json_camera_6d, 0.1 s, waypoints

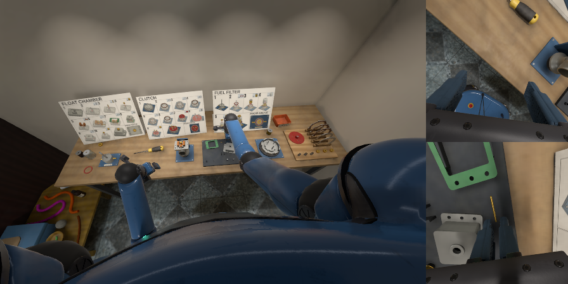R 102 -8 1001, 0 54 84, -7 -84 54, 13. L -325 156 720, -11 20 97, 80 -56 21, 94. Base. Camera 864, 0 -54 -84
{"right": {"position": [0.102, -0.008, 1.001], "rotation": [-0.998, 0.056, -0.039, -0.068, -0.841, 0.536], "gripper": 0.013}, "left": {"position": [-0.325, 0.156, 0.720], "rotation": [-0.585, -0.805, 0.100, 0.803, -0.558, 0.209], "gripper": 0.094}, "base": [0.000, 0.000, 0.000]}

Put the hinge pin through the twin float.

{"right": {"position": [0.102, -0.006, 1.004], "rotation": [-0.998, 0.055, -0.028, -0.061, -0.841, 0.537], "gripper": 0.013}, "left": {"position": [-0.324, 0.156, 0.720], "rotation": [-0.587, -0.803, 0.104, 0.802, -0.559, 0.208], "gripper": 0.094}, "base": [0.000, 0.000, -0.001]}
